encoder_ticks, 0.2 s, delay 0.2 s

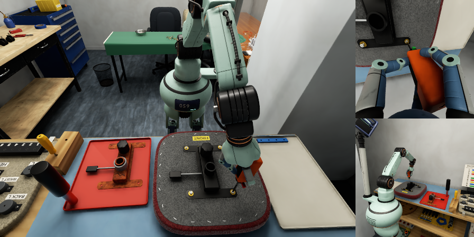R joints -5 39 76 19 55 -67, 612 122 220, 8 28 -96, 46 84 28, 37, tips 0 -19 143, 34 0 144, -13 22 144. Torso joints 312. Base. Camera 866 -80 679, -73 2 -68, 2 100 1
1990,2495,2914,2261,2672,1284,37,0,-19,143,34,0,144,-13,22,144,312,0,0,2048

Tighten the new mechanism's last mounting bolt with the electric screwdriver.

1992,2510,2877,2258,2722,1213,21,-2,-2,134,-12,3,126,1,-10,128,312,0,0,2048
